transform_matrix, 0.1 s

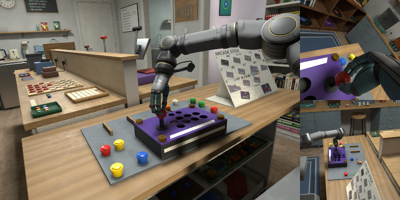R 488 181 131, 0 1 -100, -44 90 1, 23, tips 12 21 104, 20 57 105, 5 57 105. Base. Camera 1 498 358, 82 -47 -31, -51 -86 -6
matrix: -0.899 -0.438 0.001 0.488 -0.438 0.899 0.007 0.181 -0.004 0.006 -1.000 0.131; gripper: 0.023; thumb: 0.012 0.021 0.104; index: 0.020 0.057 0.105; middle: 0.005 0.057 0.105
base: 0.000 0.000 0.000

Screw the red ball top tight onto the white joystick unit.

matrix: -0.996 0.088 -0.003 0.487 0.088 0.996 0.001 0.180 0.003 0.000 -1.000 0.127; gripper: 0.008; thumb: 0.014 0.028 0.103; index: 0.019 0.054 0.105; middle: 0.005 0.054 0.104
